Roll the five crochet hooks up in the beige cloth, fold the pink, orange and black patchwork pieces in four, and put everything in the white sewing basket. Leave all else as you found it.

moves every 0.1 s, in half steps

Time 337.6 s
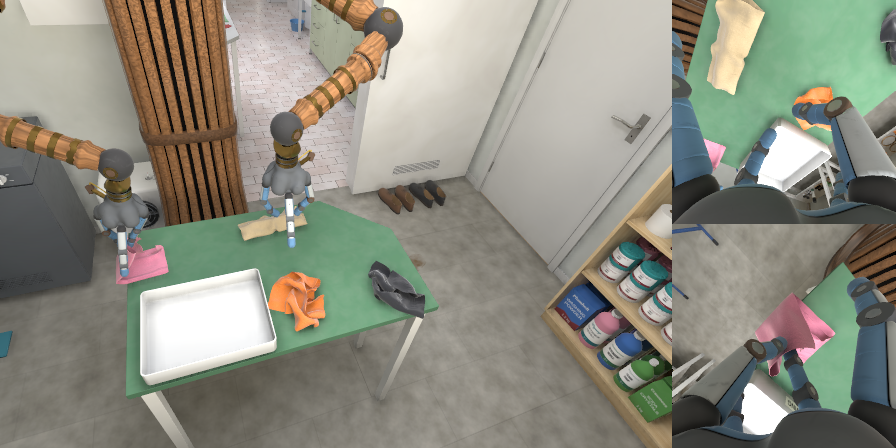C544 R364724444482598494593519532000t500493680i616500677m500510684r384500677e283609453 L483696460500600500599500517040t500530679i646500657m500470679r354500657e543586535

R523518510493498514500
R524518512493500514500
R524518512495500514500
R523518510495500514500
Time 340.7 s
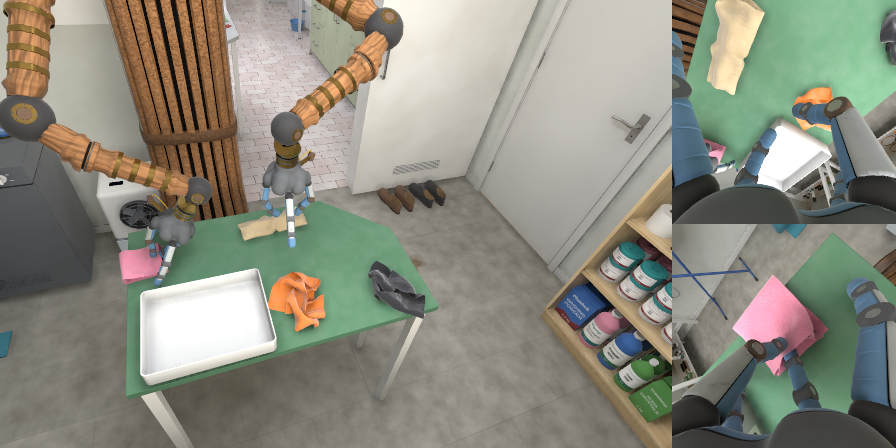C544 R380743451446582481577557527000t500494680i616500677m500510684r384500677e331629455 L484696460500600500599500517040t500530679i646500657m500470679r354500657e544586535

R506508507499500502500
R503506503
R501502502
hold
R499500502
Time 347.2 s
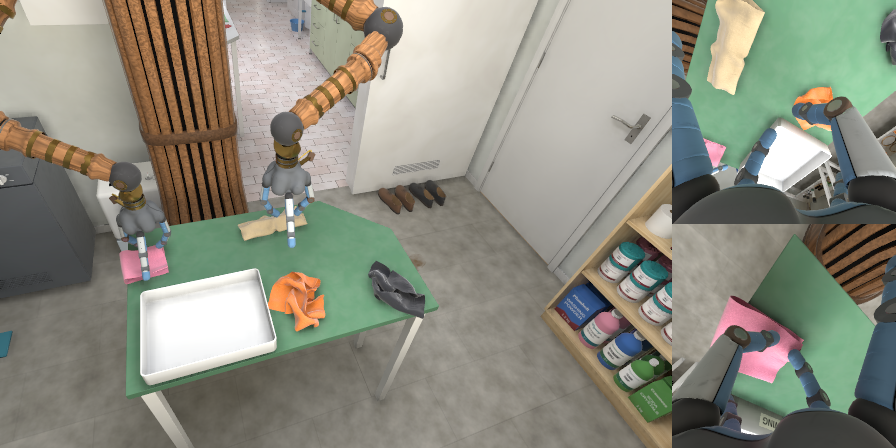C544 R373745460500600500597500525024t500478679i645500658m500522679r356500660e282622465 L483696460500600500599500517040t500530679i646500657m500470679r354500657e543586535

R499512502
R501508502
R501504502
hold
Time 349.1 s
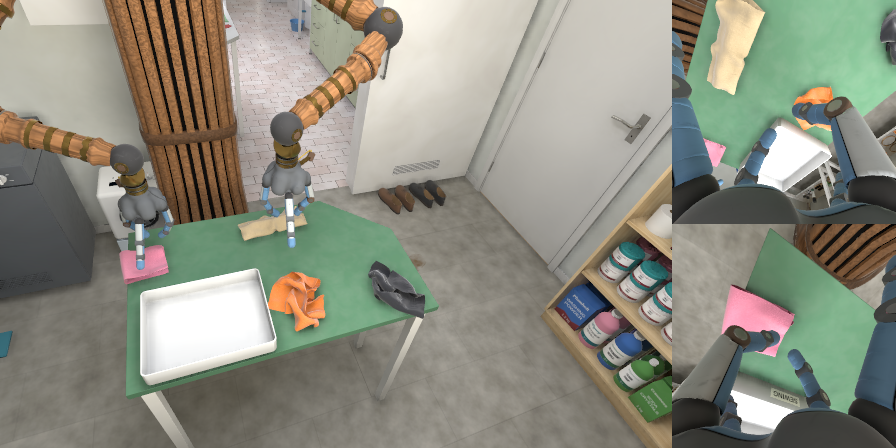C544 R379727459501600499600499507024t500478679i646500658m500522679r356500660e281621465 L483696460500600500599500517040t500530679i646500657m500470679r354500657e543586535

R520466497500516500500
R512478499500510500500
R504488501
hold
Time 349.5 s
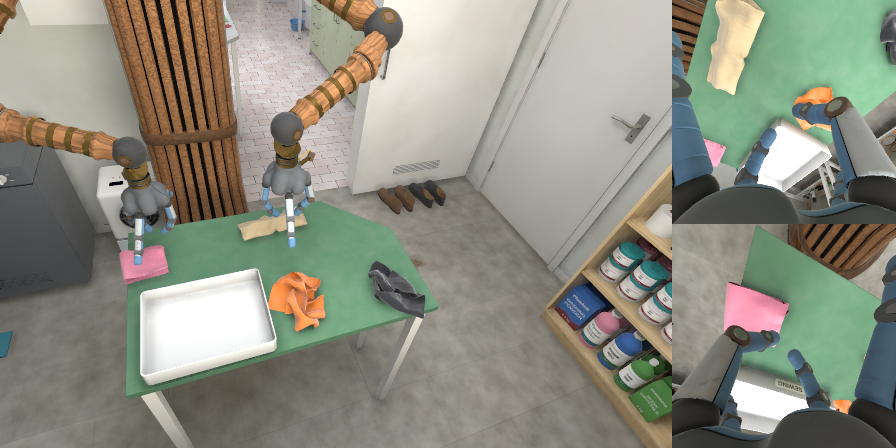C544 R382722458500600500600500499024t500478679i646500658m500522679r356500660e282622465 L483696460500600500599500517040t500530679i646500657m500470679r354500657e543586535

R501500502500500500500
hold
Lt500498500m500503500
L502502499500496500500t500496500m500505500
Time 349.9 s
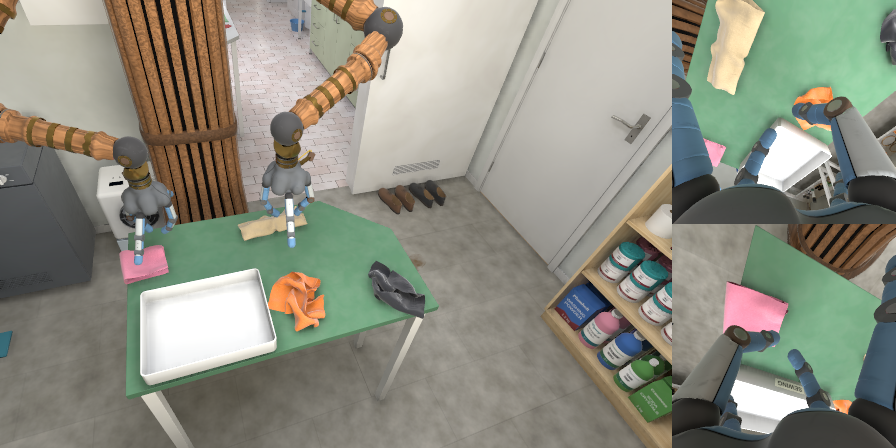C544 R383722458500600500600500499024t500478679i646500658m500522679r356500660e283622465 L483696460500600500599500517039t500529679i646500657m500470679r354500657e543586535

L505504495500490500500t500496500
L511508489500482500500t500496498i499500501m500506497r502500501
L516512483500476500500t500499500i501500500m500502500r500500501e492514492
L518514481500470500500t500497499i499500501m500506498r501500501e492516494
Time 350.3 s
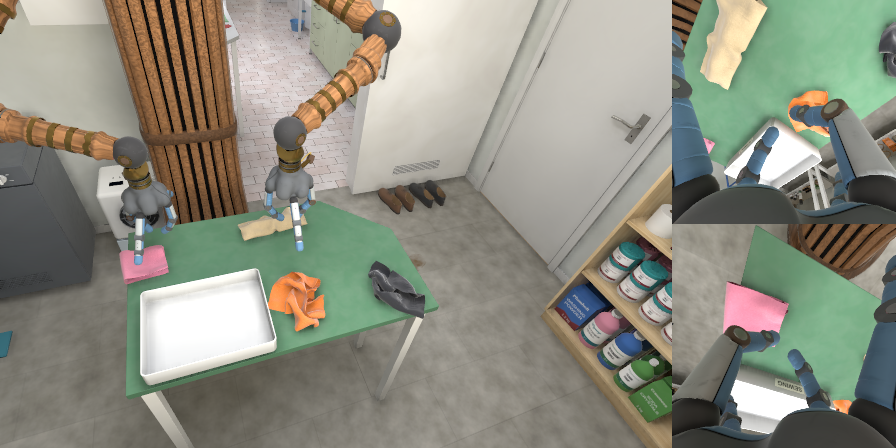C544 R383722458500600500600500499024t500478679i646500658m500522679r356500660e283622465 L486698457500600500596500529029t500525678i646500658m500476678r355500658e543588535

L519516478500468500500t500493497i495500505m500512495r504500503e490520494
L519516478498468501500t500500501i499500500m500499501r499500500e488522495
L519514478498468499500i501500499m500495502
L520514480499468498500i502500498
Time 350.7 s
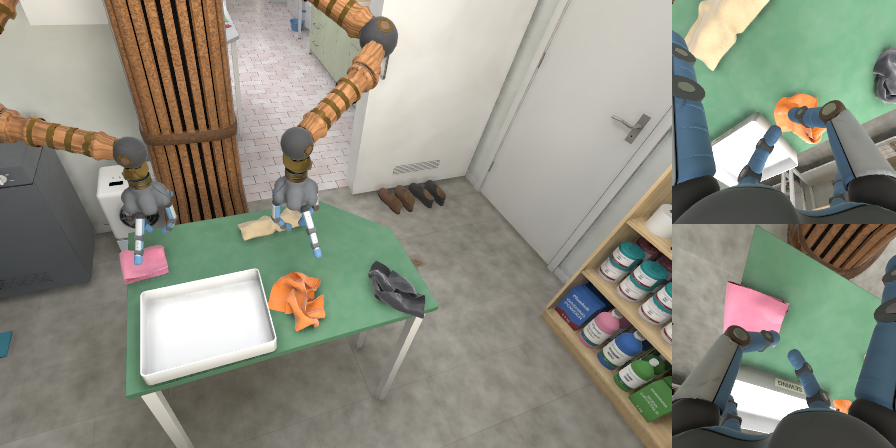C544 R383722458500600500600500499024t500478679i646500658m500522679r356500660e282622465 L490702452500600500586500552024t500523678i642500661m500479678r355500658e541592535

L518516481500470500500i503500497
L519516478500470500500
L519516478499468498500i505500496
L519516478498468499500i503500497
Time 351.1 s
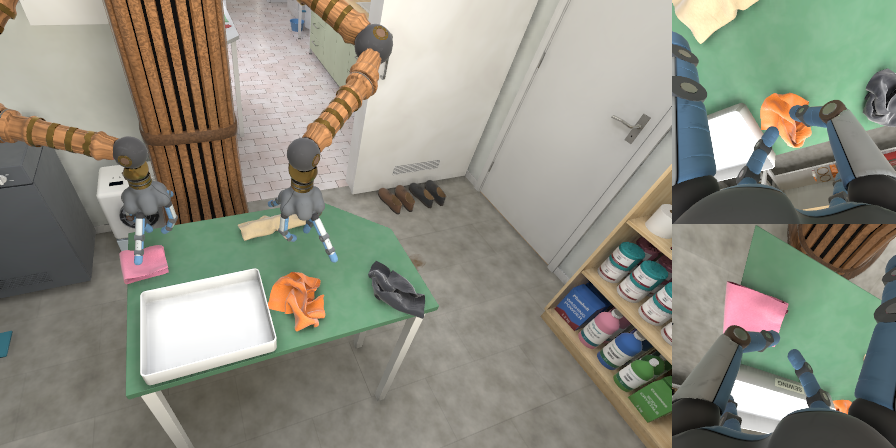C544 R383722458500600500600500499024t500478679i646500658m500522679r356500660e282622465 L495706447500600501571499571029t500524679i642500661m500475679r354500657e538597533

L519514478498468499500i505500496
L520516480500468500500i502500498
L520514480500470500500e486514485
L517516479498470499500e486512485
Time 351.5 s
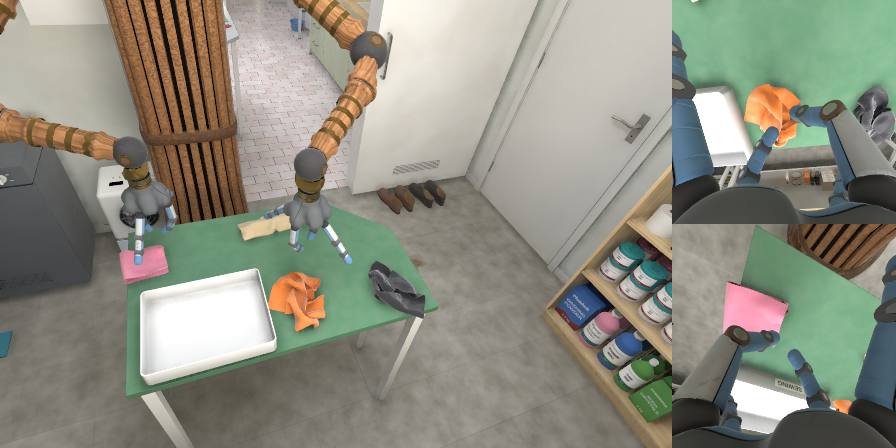C544 R383722458500600500600500499024t500478679i646500658m500522679r356500660e282622465 L499710442500600501552500586030t500525679i646500657m500475679r354500657e535601532

L517518479496468499500e485516490
L516518481496468499500
L516518481494470500500
R499498502 L513520480494470500500
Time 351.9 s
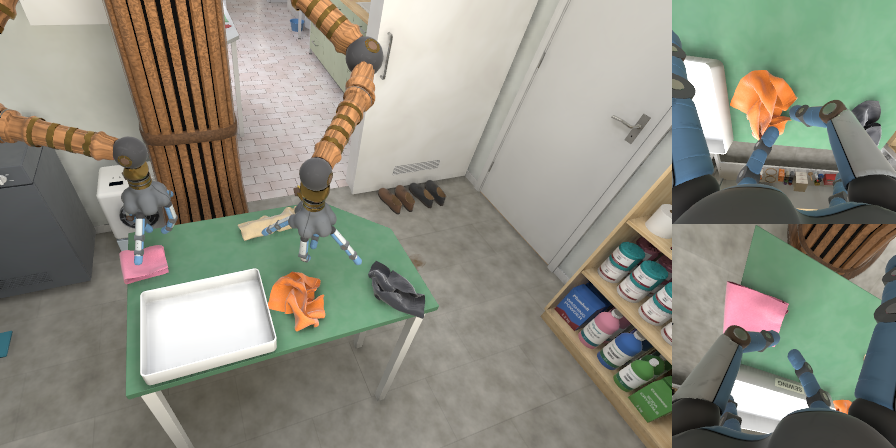C544 R383722458500600500600500499024t500478679i646500658m500522679r356500660e282622465 L503714437500600498530502595030t500525679i646500657m500475679r354500657e532605531

L513520480494470500500
L514520482494470500500
L514522482492468500500
L513520480492468500500
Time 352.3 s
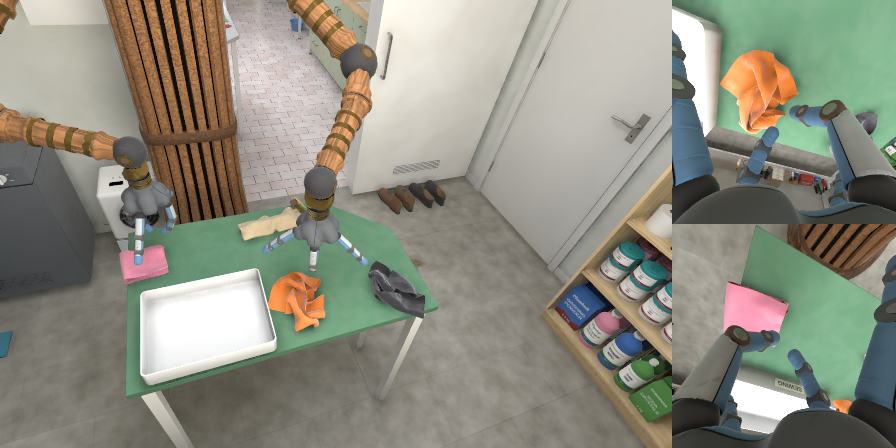C544 R383722458500600500600500499024t500478679i646500658m500522679r356500660e282622465 L507719432500600494506506600030t500525679i646500657m500475679r354500657e529610531

L514520482494470500500e482516488
L514520482493470498500e482514486
L511520480493468498500e480516487
L512520482494470500500e480516487
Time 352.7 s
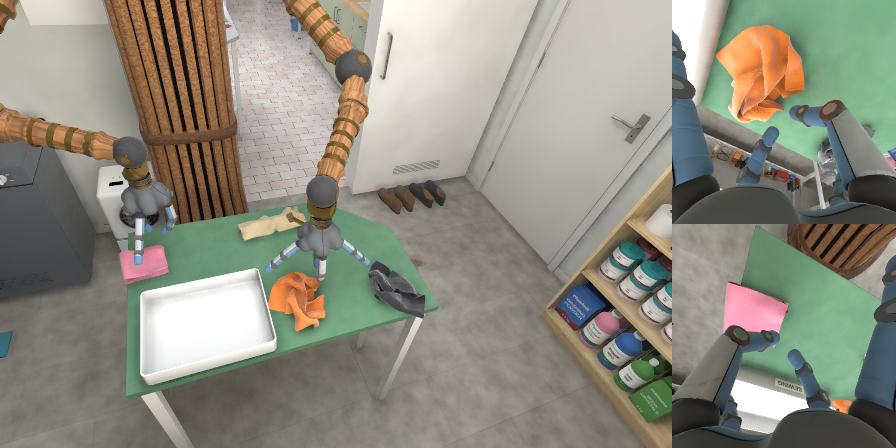C544 R383722458500600500600500499024t500478679i646500658m500522679r356500660e282622465 L510724427503599490482511598030t500525679i646500657m500475679r354500657e525614530

L512518484494474500500
L510512489494480500500
L505506495496488499500
hold
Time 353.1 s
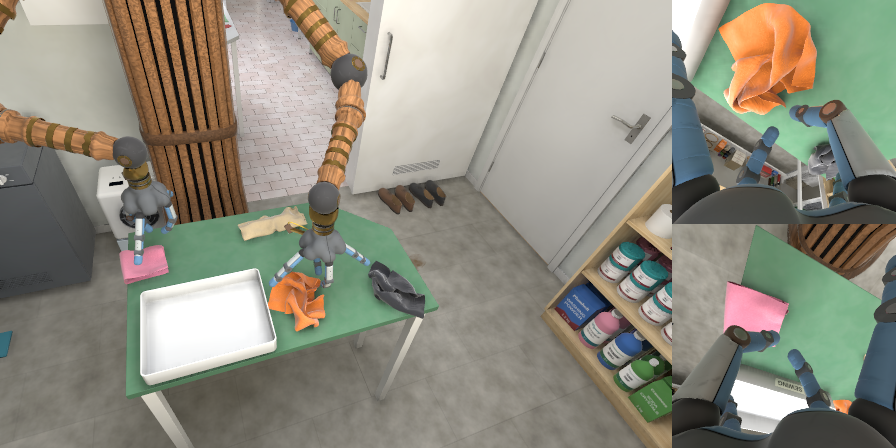C544 R383722458500600500600500499024t500478679i646500658m500522679r356500660e282622465 L512727424504599487467514593030t500525679i646500657m500475679r354500657e523617529

hold
L501498502500500500500
hold
hold
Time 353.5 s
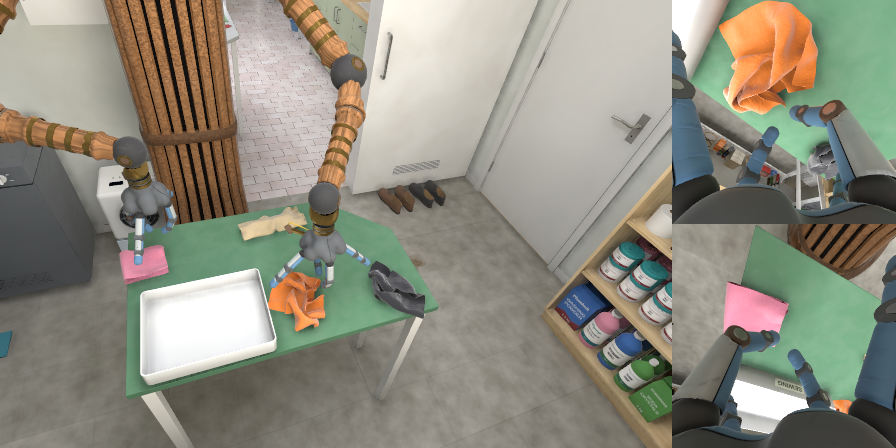C544 R383722458500600500600500499024t500478679i646500658m500522679r356500660e282622465 L512728424505599487467514593030t500525679i646500657m500475679r354500657e523617529

L498502501500498500500t500498500m500502500
L498508499500496500500t500496498i498500501m500506498r502500501
L497518497500494500500t500499500i499500500m500502500r501500500
L499526496499490498500i501500500r500500499
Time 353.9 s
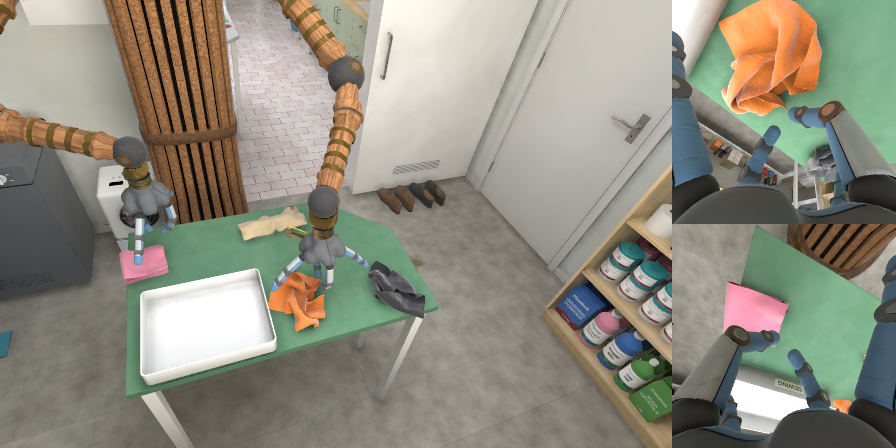C544 R383722458500600500600500499024t500478679i646500658m500522679r356500660e282622465 L512730423505599487464513592023t500522678i644500658m500479678r356500659e521618527

L501530496499488498500t500501501r498500499
L501532496500488500500r499500500
L499530496498490501500
L499528496498492501500r501500501
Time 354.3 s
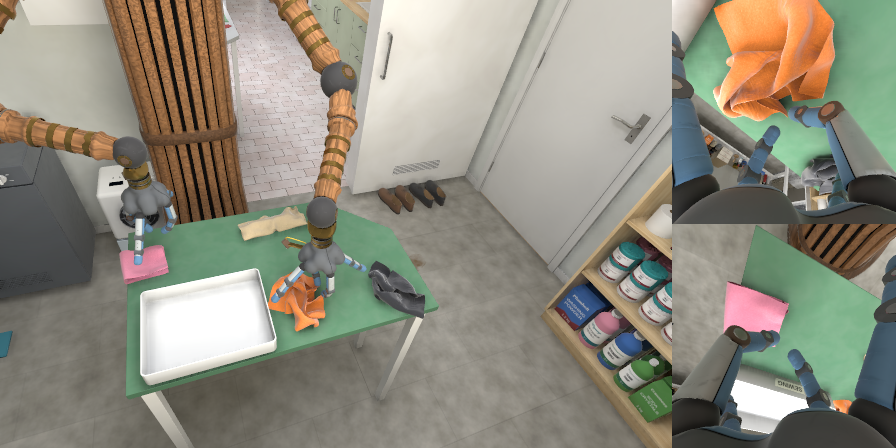C544 R383722458500600500600500499024t500478679i646500658m500522679r356500660e282622465 L512738421506599488456514589026t500523679i646500657m500478679r354500658e516621524

L499524498
L499520498499498498500
L499518498
L502518499e482498480
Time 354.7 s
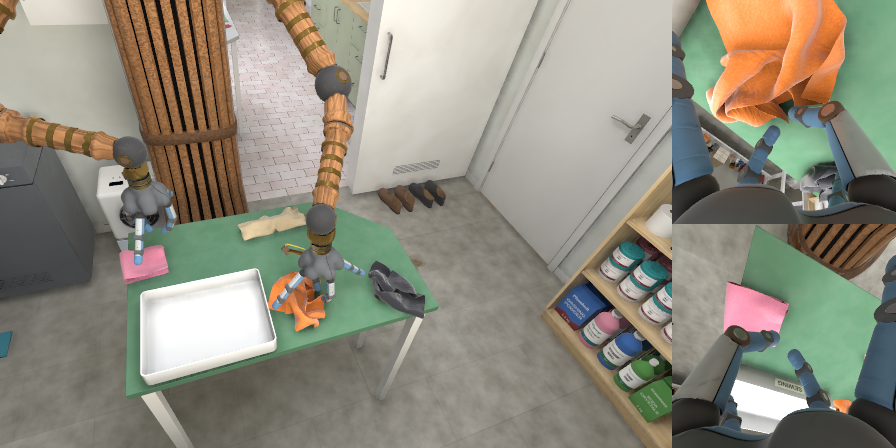C544 R383722458500600500600500499024t500478679i646500658m500522679r356500660e282622465 L513742420507599488454514588026t500523679i646500657m500478679r354500658e512623521

L500516500
L501514502
L499510502
L498504501
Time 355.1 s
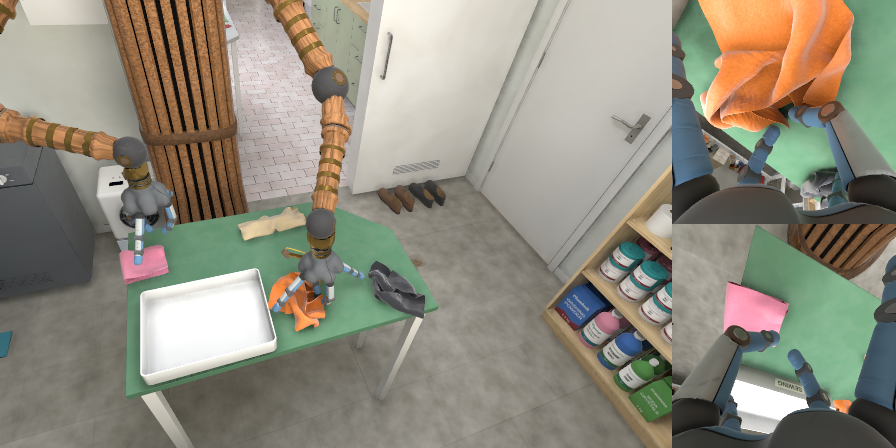C544 R383722458500600500600500499024t500478679i646500658m500522679r356500660e282622465 L513746420507599488454514588026t500523679i646500657m500478679r354500658e509623519

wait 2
L501498502
hold
Lt500497500m500502500
Lt500495500m500505500
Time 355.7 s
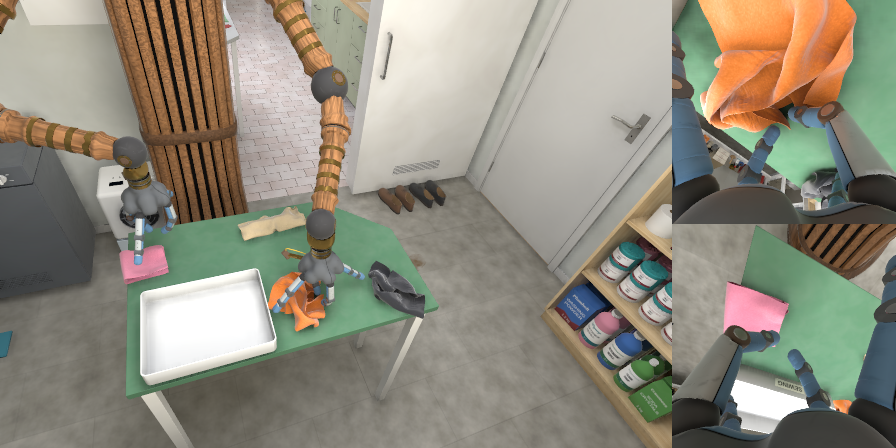C544 R383722458500600500600500499024t500478679i646500658m500522679r356500660e282622465 L513747420507599488454514588025t500522679i646500657m500478679r354500658e509623519

Lt500495500
Lt500495500m500505500
Lt500495500m500505500
Lt500495500m500505500
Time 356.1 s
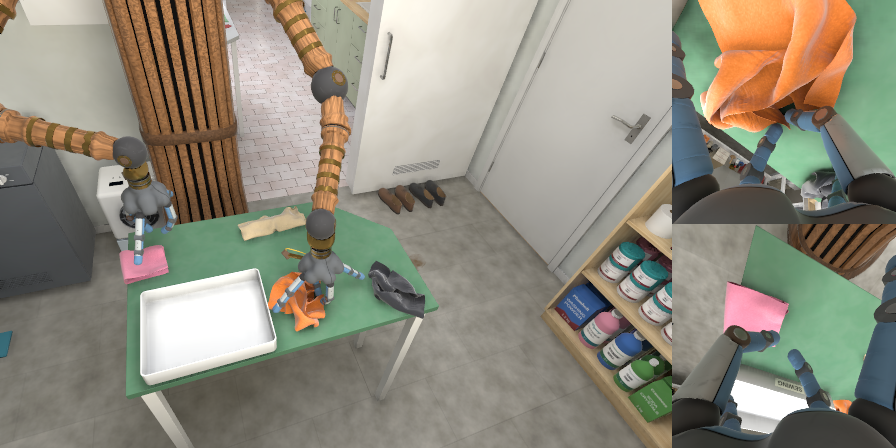C544 R383722458500600500600500499024t500478679i646500658m500522679r356500660e282622465 L513747420507599488454514588011t500515679i646500657m500484679r354500658e509623519

Lt500495500m500505500
Lt500495500m500506500
Lt500495500m500506500
Lt500494500m500506500
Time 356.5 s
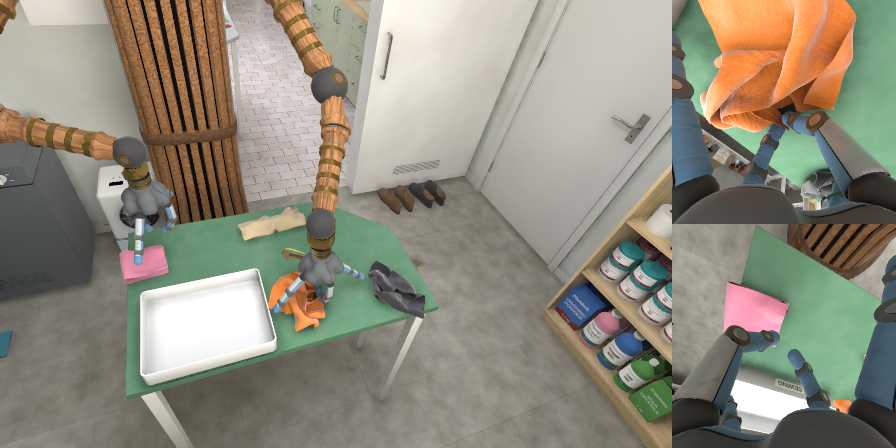C544 R383722458500600500600500499024t500478679i646500658m500522679r356500660e282622465 L513747420507599488454514588000t500509679i646500657m500490680r354500658e509623519

Lt500494499m500507501
Lt500493500m500508500
Lt500492498i499500501m500510496
Lt500487493i495500505m500520490r503500502
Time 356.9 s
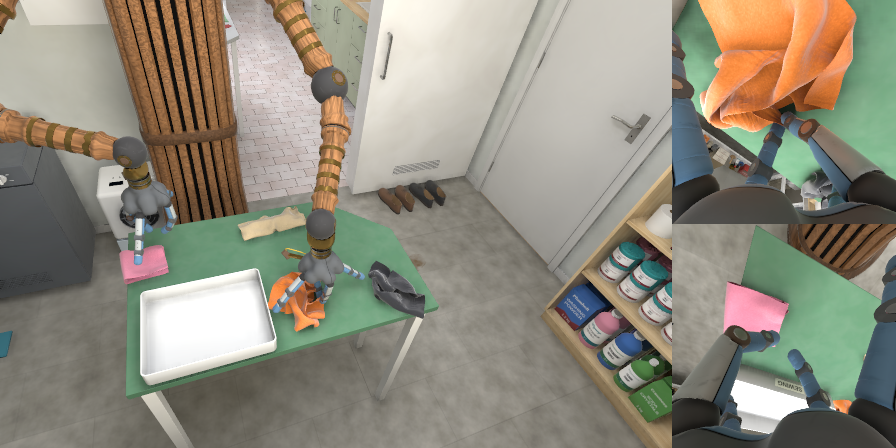C544 R383722458500600500600500499024t500478679i646500658m500522679r356500660e282622465 L513746420507599488454514588000t500507682i646500657m500489683r354500658e509623519

Lt500482488i493500506m500530484r507500506
Lt500481487i492500506m500533481r510500508
Li492500506r508500506
Lt500478487i492500506r506500504
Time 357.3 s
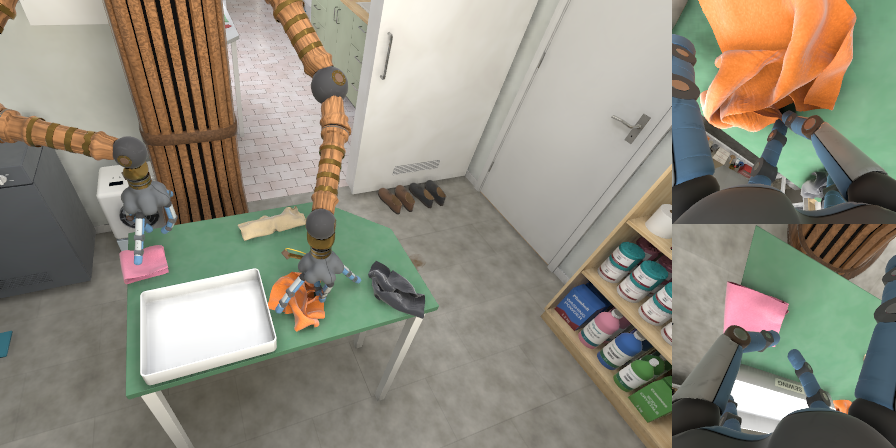C544 R383722458500600500600500499024t500478679i646500658m500522679r356500660e282622465 L513746420507599488454514588000t500510682i637500665m500494682r369500670e509623519

Lt500477487i492500505r503500502
Li492500505
Li492500505
Li492500505r497500498
